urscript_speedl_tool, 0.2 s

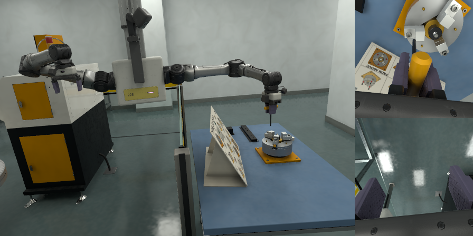R -538 165 1126, 0 100 0, -99 0 -11, 94. L 468 388 1221, 0 100 -1, 32 0 -95, 17. Base. Camera 628, -3 30 95, 100 9 0

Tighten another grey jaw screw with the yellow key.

speedl(in_tool([0.000, 0.000, 0.000, 0.00, 0.00, 0.00]), a=5) # right
rq_move(0) # right
speedl(in_tool([-0.020, -0.028, 0.004, 0.00, 0.00, -1.15]), a=5) # left
rq_move(235) # left
set_base([0.000, 0.000, 0.00])
